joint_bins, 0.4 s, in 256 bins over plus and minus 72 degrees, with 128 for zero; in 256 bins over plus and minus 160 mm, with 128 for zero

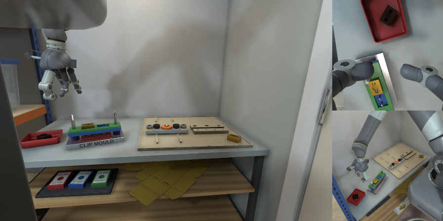R joints 10 47 30 112 -42 28 39, 555 171 183, 6 15 -99, 100 -8 5, 35, tips 0 -31 158, 30 124 157, 0 28 160, -30 118 163. Torso joints 994. Camera -124 -149 292, 96 -14 -25, -15 -99 1

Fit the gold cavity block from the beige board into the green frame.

163 130 141 134 117 139 73 59 128 128 128 128 128 128 128 128 128 128 130 126 129
